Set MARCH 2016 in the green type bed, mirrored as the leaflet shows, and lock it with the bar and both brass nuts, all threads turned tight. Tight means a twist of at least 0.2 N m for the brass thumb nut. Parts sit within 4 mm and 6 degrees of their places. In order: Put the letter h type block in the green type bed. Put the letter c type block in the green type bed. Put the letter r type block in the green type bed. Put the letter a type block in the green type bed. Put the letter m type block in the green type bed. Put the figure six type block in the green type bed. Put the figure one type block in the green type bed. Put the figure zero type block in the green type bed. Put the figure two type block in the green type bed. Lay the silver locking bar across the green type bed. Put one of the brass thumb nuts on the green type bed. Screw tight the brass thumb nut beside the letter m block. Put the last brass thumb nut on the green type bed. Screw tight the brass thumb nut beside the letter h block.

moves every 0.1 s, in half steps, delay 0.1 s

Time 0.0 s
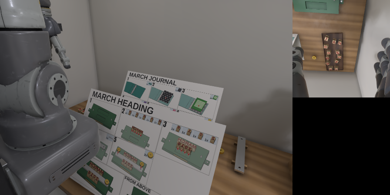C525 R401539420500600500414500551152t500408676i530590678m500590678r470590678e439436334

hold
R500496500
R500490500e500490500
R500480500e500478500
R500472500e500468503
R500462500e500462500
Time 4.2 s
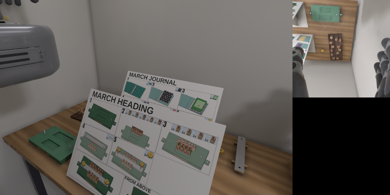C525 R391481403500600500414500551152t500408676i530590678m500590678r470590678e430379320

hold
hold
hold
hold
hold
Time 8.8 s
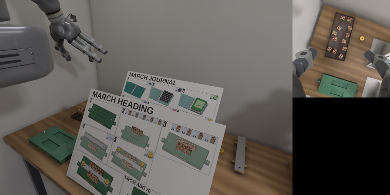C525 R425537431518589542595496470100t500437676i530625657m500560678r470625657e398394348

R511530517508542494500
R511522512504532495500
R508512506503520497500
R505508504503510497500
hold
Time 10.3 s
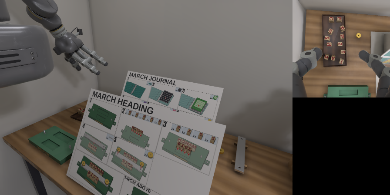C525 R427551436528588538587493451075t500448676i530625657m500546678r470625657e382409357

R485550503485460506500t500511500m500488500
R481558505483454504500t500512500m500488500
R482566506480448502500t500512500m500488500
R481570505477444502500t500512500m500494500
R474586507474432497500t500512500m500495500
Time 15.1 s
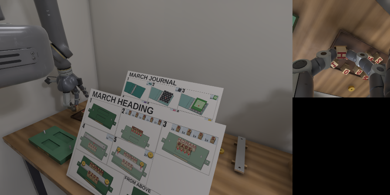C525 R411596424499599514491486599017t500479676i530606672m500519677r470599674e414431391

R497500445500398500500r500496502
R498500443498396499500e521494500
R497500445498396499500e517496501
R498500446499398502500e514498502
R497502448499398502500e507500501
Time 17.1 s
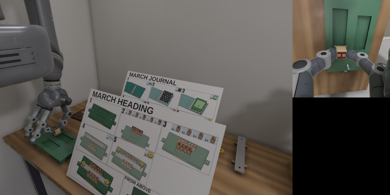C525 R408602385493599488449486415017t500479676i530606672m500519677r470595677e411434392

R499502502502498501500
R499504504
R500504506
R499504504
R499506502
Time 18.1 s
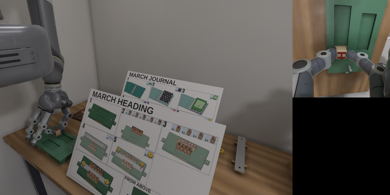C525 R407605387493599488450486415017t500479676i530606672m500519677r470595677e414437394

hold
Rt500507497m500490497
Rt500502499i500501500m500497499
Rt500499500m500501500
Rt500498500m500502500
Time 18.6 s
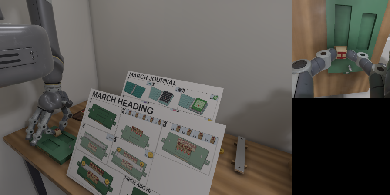C525 R407605387493599488450486414018t500479676i530606672m500520678r470595677e413437394

Rt500497500i500500501m500503500
Rt500496500i500498502m500503500
Rt500496500i500501500r500502499
Rt500496500i500510493r500516491
Ri500509494m500501500r500517491
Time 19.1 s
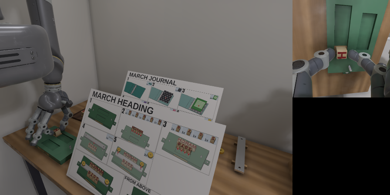C525 R407605387493599488450486414027t500474676i530608670m500525678r470599674e413437394

Ri500513490r500516490
Ri500510492m500501500r500514490
Ri500507494r500510492
Ri500504497
hold
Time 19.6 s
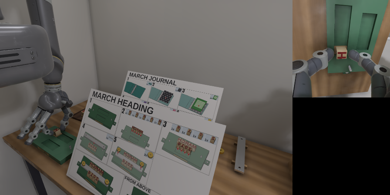C525 R407605387493599488450486414030t500472676i530622660m500525678r470620661e413437394

R500498500
R500488500r500501499
R500476500i500503497r500503497
R502472501500504500500t500503499i500502498m500495499r500502499
R502474504498510499500t500502500i500503497m500498500r500503498
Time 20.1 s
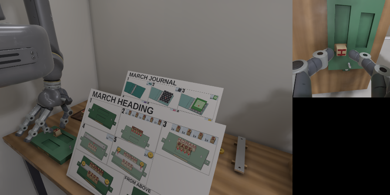C525 R407601387493599488450486414030t500472676i530622660m500525678r470623658e410435392

R507484511498516499500t500503499i500502498m500496499r500500501
R506496515498524499500t500499500i500504496m500501500r500500499
R510500522500534497500t500500501i500505496m500501501
R511500527497542497500t500500501m500501501r500502499
R514500533497552497500
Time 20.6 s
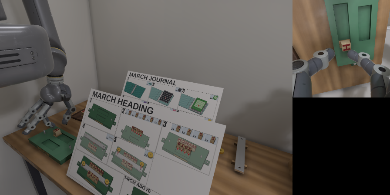C525 R409598391491599489431486429026t500474676i530623659m500524678r470624657e405432389

R515502538495558496500i500501499
R520502545494568498500
R521500549494578498500
R522498555494584498500
R524500559493590499500
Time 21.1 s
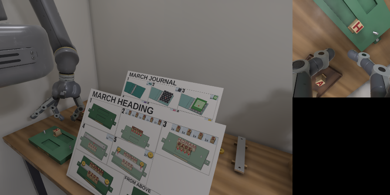C525 R414599403487599491402486486026t500474676i530625657m500523678r470625657e403435390

R527500562493596502500
R528500563495600503500
R530500564493602505500
R528500566495604506500
R526500566496606507500
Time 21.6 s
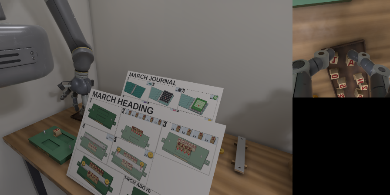C525 R421599421480598500433487573026t500474676i530625657m500523678r470625657e409439394

R526498566498606509500
R527498567499606510500
R526500566499606510500
R526500566504606508500e523502504
R524498565505606507500e516502503
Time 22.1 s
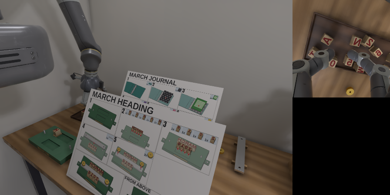C525 R428599440482596519529487595026t500474676i530625657m500523678r470625657e420440396

R523498566506606508500e509504502
R520500566508604506500e497510503
R521500565507602504500e479516503
R518498565509598502500e465522504
R515500560508590499500e461528503
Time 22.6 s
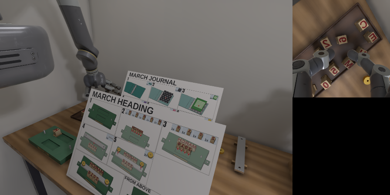C525 R435599458504594533596488525025t500474676i530625657m500523678r470625657e422442397

R513500556507584498500e462534505
R511502549507574498500e466538506
R511500546507564495500
R510500537504554495500
R507498532504546495500
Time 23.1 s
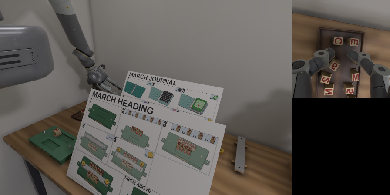C525 R440599472527592527588487453025t500474676i530625657m500523678r470625657e416451399

R507500526503538497500
R503500521504530498500
R504502514501520498500
R504506508501510498500
R502510504501504498500
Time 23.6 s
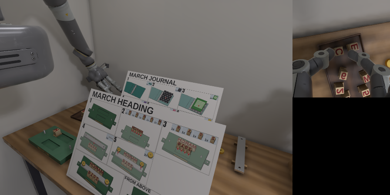C525 R441599478536591519570487430025t500474676i530625657m500523678r470625657e414460401

R502508501
R500506500500500500500
R500502500
hold
hold
R501506498
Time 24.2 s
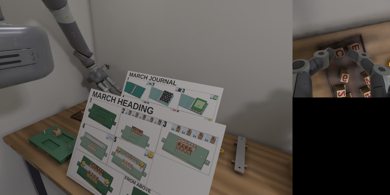C525 R442601478536591519569487429025t500474676i530625657m500523678r470625657e413463401

R501512498500502500500
R500520500
R500524500500502500500
R500522497
R500514500t500505500m500496500
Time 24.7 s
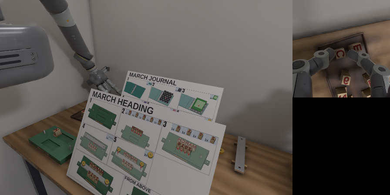C525 R442605478537591518568487428025t500474676i530625657m500523678r470625657e413467401

R500508500t500506500m500495500
Rt500506500m500495500
Rt500501499m500498499
Rt500504498i500497502m500492497r500497502
Rt500507497i500493506m500487495r500493506
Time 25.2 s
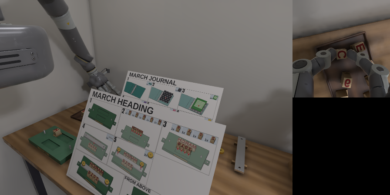C525 R441607478537591518568487428019t500478676i530625657m500521679r470625657e413469402

Rt500510496i500493506m500485494r500493506
Ri500492506m500486495r500492506
Ri500492506r500492506
Ri500492506r500492506
R500496500i500492505r500492505
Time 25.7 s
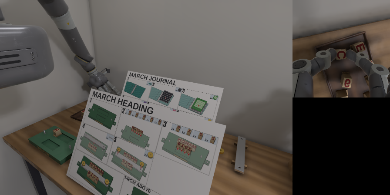C525 R442607478537591518568487428017t500479676i530614665m500519677r470614665e413469402

R500478500i500492505r500492505
R500458500i500492505r500492505
R500448497500498500500i500492505r500492505e502450494
R500452494500494500500r500493504e505450494
R497472487500488500500e495462493
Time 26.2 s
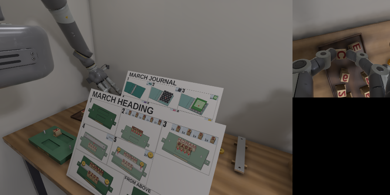C525 R441599478537591519568487428017t500479676i530602673m500519677r470602673e413461401

R495492481500478500500e484472491
R495500475500466500500e482472490
R493500468500458500500e479468488
R492498460500448500500
R489500451500438500500
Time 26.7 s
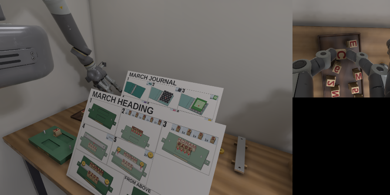C525 R440596473531591528584487448017t500479676i530599675m500519677r470598675e409452398

R489500444500428500500
R489500438500418500500
R486500433499410502500e514478496
R485500430499404502500e531484503
R485502427500398500500e536492507
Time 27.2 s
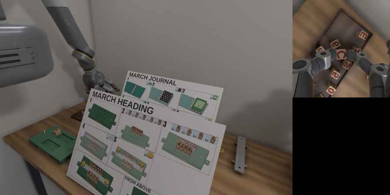C525 R436596457505591541597487518017t500479676i530599675m500519677r470598675e407444395

R484502426500394500500e536502510
R481500426499392502500e534508510
R482500428497390503500e522516511
R482502428497390500500e508522509
R481502429497390500500e492526506
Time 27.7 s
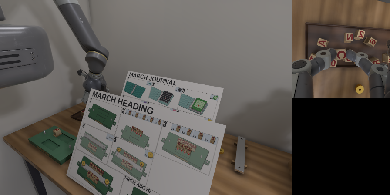C525 R430596436468591526536486592017t500479676i530599675m500519677r470598675e413444397

R479502432497390500500e472528502
R477502431497390500500e456528497
R474502431498390499500e441526490
R474502431498392499500e425524481
R473502433498394499500e414520472
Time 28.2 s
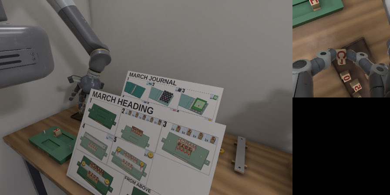C525 R423596415462591485437487577017t500479676i530599675m500519677r470598675e404450396

R472502434500394500500e404516461
R472502437500402500500
R472502443500410497500
R476504448500422497500
R479502456501430498500
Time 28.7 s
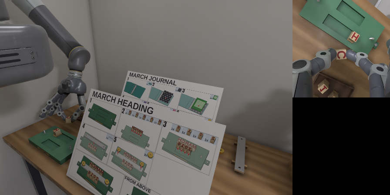C525 R417596396490591460401486493017t500479676i530599675m500519677r470598675e379453385

R482502462501440498500
R486500467501452498500
R488500474500462497500
R491502479498472499500
R495510488500482500500
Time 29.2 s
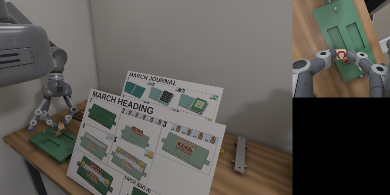C525 R413596386513591461418487444017t500479676i530599675m500519677r470598675e363453371

R498520493500490500500
R500526497
R498524499
R500514500
hold
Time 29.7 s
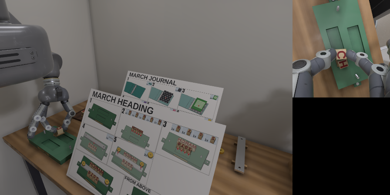C525 R412601384516591462424487436017t500479676i530599675m500519677r470598675e361457370

hold
R500500500
hold
R500496500500498500500
R500492500500494500500
R498496499500484500500
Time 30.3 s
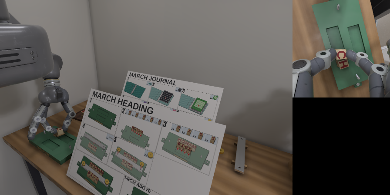C525 R412601384516591462424487436017t500479676i530599675m500519677r470598675e361457370

R498504499500474500500
R498508499500472500500e477512475
R498508499501476498500
hold
R500502500500496500500
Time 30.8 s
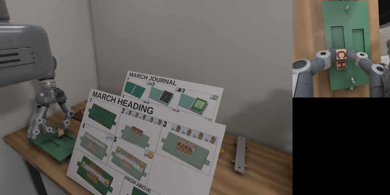C525 R412602384524591466439487422017t500479676i530599675m500519677r470598675e356459365

hold
hold
hold
R497502500
hold
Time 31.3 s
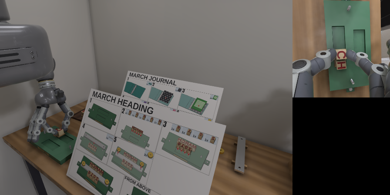C525 R412602384525591467440487421017t500479676i530599675m500519677r470598675e356459364

R497504500
R499506502
R499508502
R499510502
R499508502
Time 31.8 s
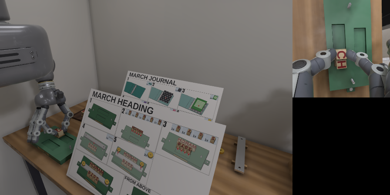C525 R411604384525591467440487421017t500479676i530599675m500519677r470598675e356460365

R500504500502502501500
hold
R500500500500500500500
hold
hold
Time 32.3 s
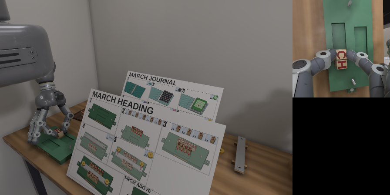C525 R411605384524591467440487421017t500479675i530599675m500519677r470598675e356461365

Rt500507498m500490497r500499500
Rt500502499m500496499
Rt500499500m500501500r500501500
Rt500498500m500502500r500501500
Rt500496500m500503500
